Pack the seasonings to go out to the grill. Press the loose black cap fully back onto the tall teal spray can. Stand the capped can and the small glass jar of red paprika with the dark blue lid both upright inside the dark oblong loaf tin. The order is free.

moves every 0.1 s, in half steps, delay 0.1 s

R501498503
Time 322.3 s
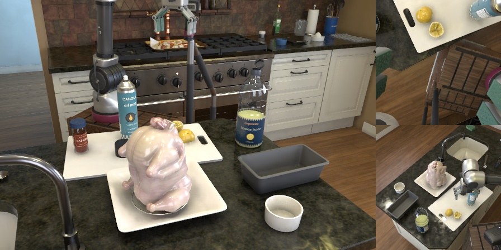C526 R487555550500600500408500540112

R489502498
R472506491
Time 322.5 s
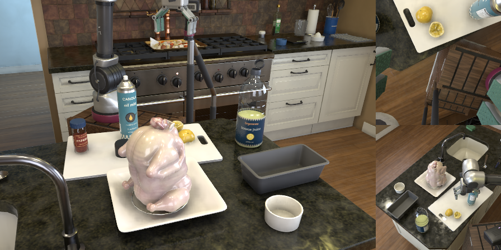C526 R487555550500600500408500540112

R447514482494496501500
R425520472487490506500
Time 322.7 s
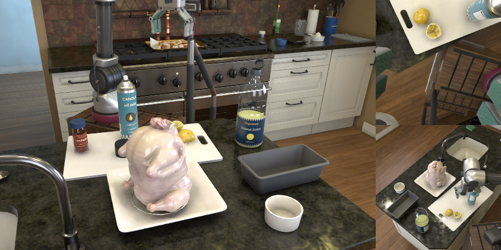C526 R483556548500600500408500540112

R409526464480484508500
R403528462476480508500
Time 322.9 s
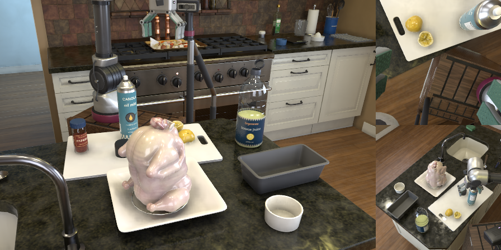C526 R475559545498600494407500536112

R399528460471478507500
R399526460470476509468
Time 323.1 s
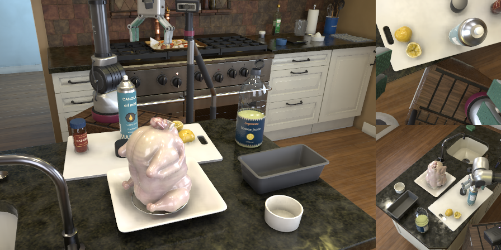C526 R464563540497599486404501528112

R402526459470476509500
R402528459470478506500
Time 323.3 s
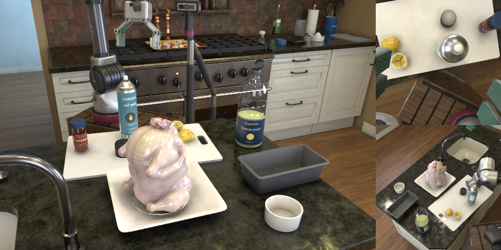C526 R453566535496597475402501519112

R402528459470478506500
R401526461469478503500
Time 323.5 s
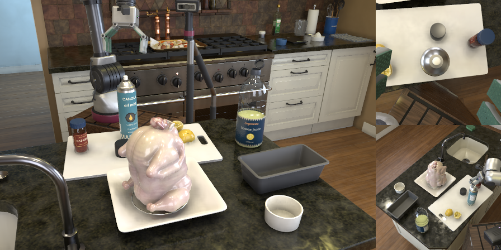C526 R443569531497594465401501511111

R402526459469478503500
R402526459469478503500
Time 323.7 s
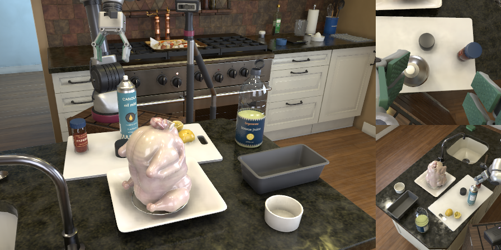C526 R432573526500590456400501502080

R407532460468478501500
R410542462469478499500
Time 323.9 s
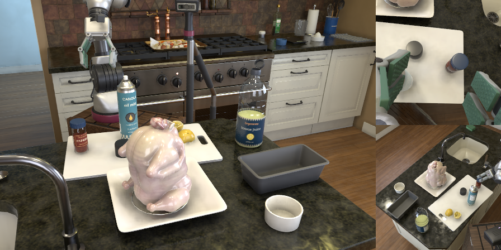C526 R422576521504585447400501493080

R427550466472482498500
R448554473477484499500
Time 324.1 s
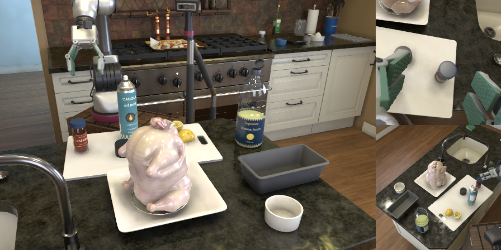C526 R413581517510579439401501485080

R461556479479486498500
R472558484482488498500
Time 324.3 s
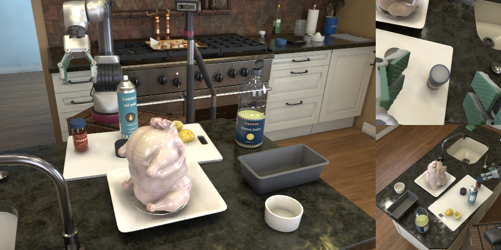C526 R408588514515573434402501479080

R484558487482488498500
R494558491485488497500
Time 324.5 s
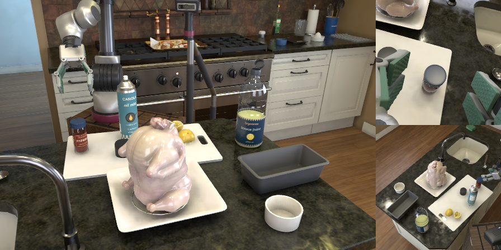C526 R406594513519569430403501474080

R498558492485488497500
R504558491484486495500
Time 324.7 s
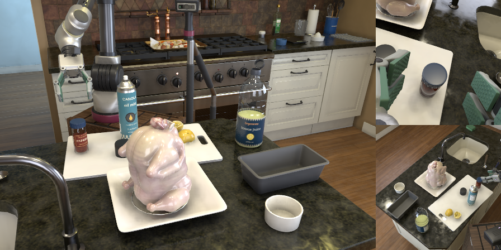C526 R405601512523564427404501471080

R504552491486486496500
R502540494489492498500
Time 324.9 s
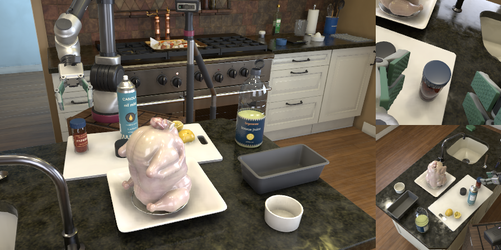C526 R405608510527560425406500466080

R504524498
R504510501
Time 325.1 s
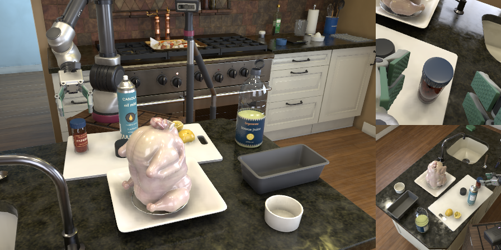C526 R405612510529557423407500464080

hold
hold
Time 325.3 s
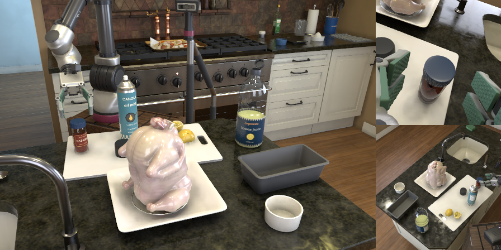C526 R405613510529557423407500464080

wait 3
R502496504
hold
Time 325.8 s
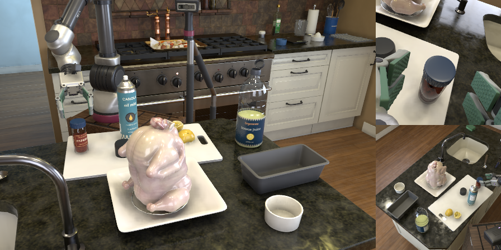C526 R405613510529557424407500464080

R503496502
hold
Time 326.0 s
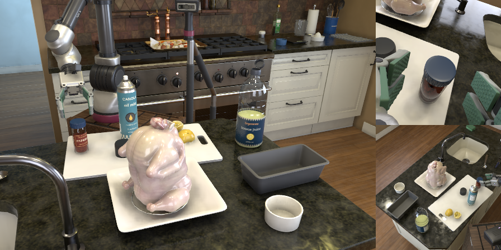C526 R406612510529557424407500464080

hold
R502512489500498500500
R507526476
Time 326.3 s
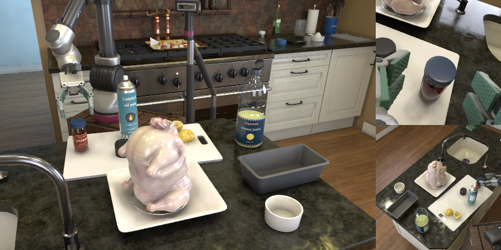C526 R406612510530557424407500464080

R512538460
R518540454
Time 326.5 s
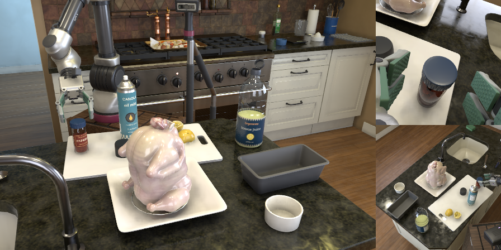C526 R407616506530558424407500463080

R518534459
R512520472
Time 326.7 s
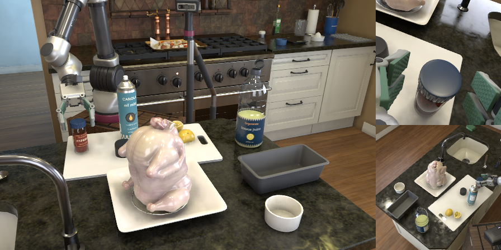C526 R408621501530558424407500463080

R506508487
hold
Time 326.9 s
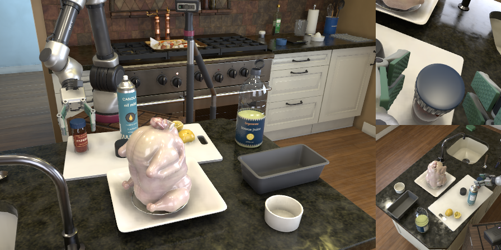C526 R409623498530558424407500463080

hold
R502496501500500500460
R502498501500500500460
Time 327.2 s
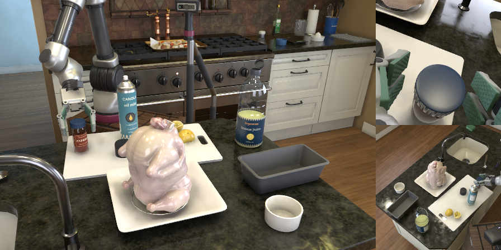C526 R409623498530557424407500463080

R502498501500500500460
hold
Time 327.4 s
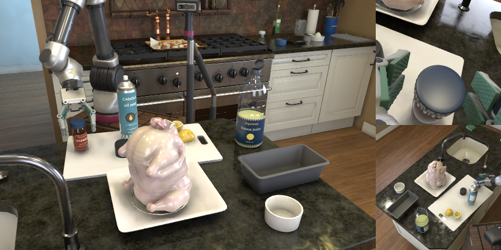C526 R410623498530557424407500463080

R501496503500500500460
R501496503500500500460
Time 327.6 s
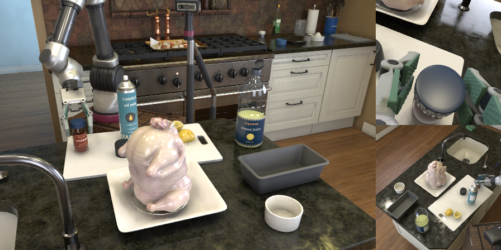C526 R410623498530557424407500463047

R501498503500500500490
R502498501500500500490
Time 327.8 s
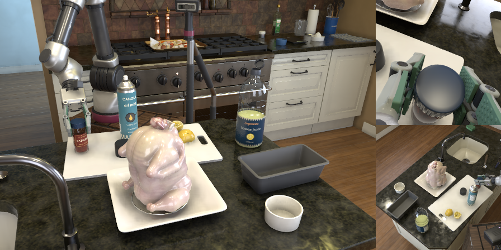C526 R409623498530558424407500463046

R502498501500500500490
hold
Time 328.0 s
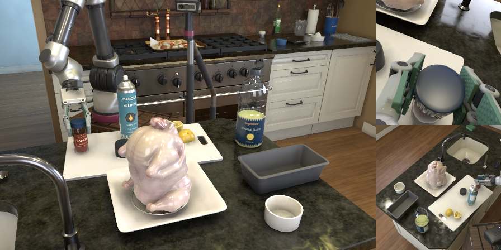C526 R409623498530558424407500463046

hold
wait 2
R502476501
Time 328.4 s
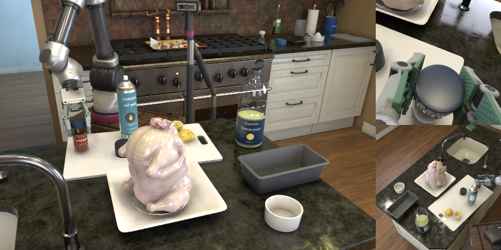C526 R409623498530558424407500463046

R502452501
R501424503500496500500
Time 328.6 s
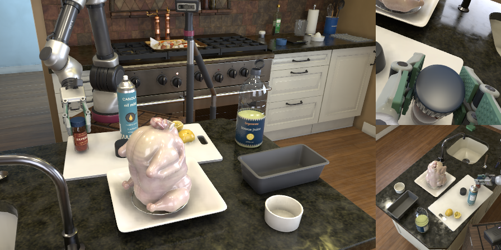C526 R410620498530558424407500463046

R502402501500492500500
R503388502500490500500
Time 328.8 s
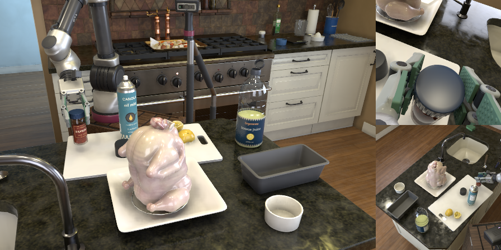C526 R409612498532557425408501461048

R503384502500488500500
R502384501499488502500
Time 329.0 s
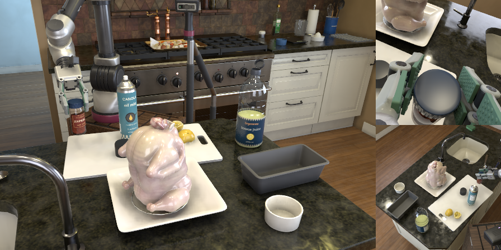C526 R410600498535557426410501457048

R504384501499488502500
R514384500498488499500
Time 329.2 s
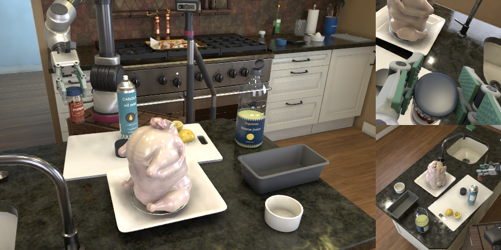C526 R410588498538558428412500453048

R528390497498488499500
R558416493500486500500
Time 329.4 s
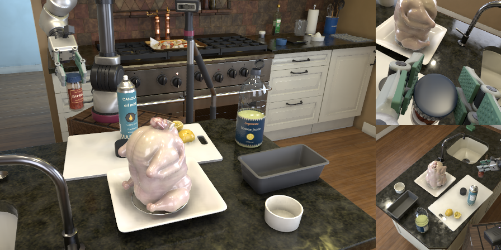C526 R411576498542557430414501449049

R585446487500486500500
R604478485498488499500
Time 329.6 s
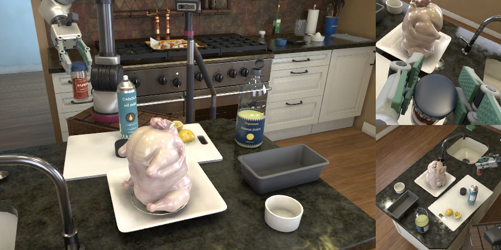C526 R418569496545558432416501445048

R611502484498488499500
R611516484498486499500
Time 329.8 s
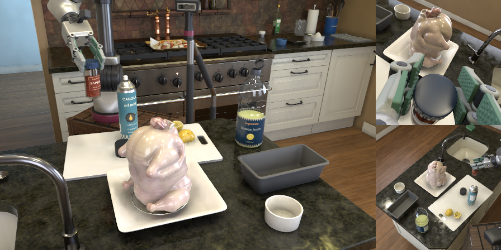C526 R430568494548558434419500442047

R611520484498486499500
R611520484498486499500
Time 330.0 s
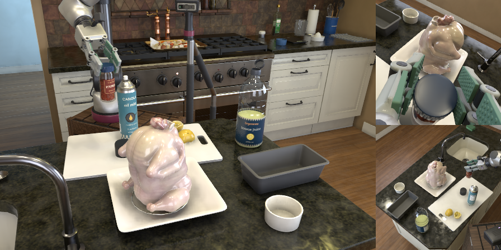C526 R441570492551558436422500438047

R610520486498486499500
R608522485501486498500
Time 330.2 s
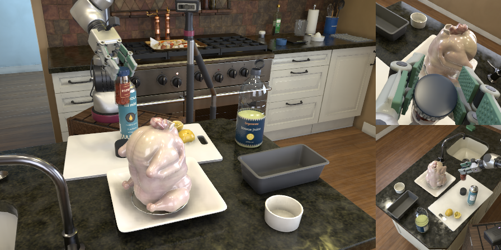C526 R453572490554558439425500434047

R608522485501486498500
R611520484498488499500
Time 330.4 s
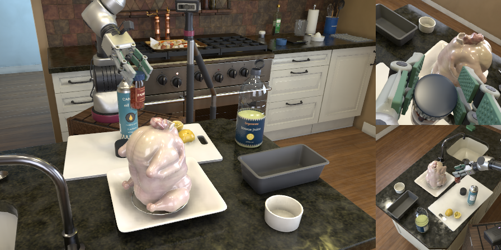C526 R465575488557558442428500430047

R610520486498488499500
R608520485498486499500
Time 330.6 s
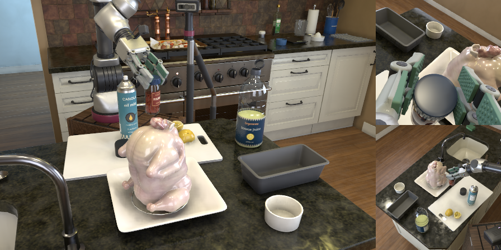C526 R477577487559558444431500427047

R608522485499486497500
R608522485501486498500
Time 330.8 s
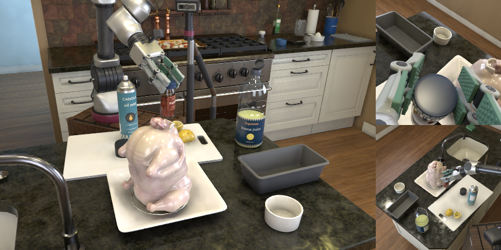C526 R488580485562557447435500424047

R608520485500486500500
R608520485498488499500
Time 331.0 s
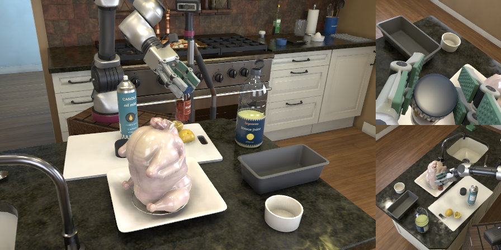C526 R500582483565558450439501421047

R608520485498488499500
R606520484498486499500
